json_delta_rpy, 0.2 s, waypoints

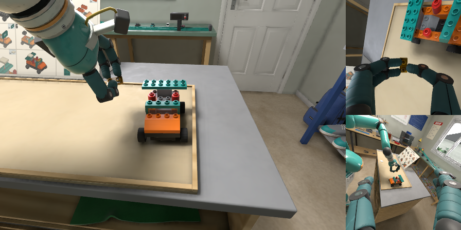R 290 -242 407, 45 86 -23, 84 -33 43, 126, tips 0 -75 146, 12 74 147, -12 74 147. L 496 153 101, 61 -10 -79, -78 -27 -56, 9, tips 0 14 130, 12 -11 130, -12 -12 130. Base. Head 5 35. Camera 195 8 239, 81 7 -58, 9 -100 0

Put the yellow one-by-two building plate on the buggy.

{"right": {"position": {"x": -0.2, "y": 0.1, "z": 0.1}}, "left": {"position": {"x": -17.0, "y": -38.8, "z": -0.9}, "rotation": {"roll": 0.9, "pitch": 8.7, "yaw": -3.9}, "grip": 0.05, "thumb": {"thumb_x": 0.0, "thumb_y": -1.2, "thumb_z": -0.6}, "index": {"index_x": 0.0, "index_y": -0.7, "index_z": 0.1}, "middle": {"middle_x": 0.0, "middle_y": 1.3, "middle_z": -0.6}}, "base": {"forward": 0.1, "left": 0.1, "turn_left": 0.0}}
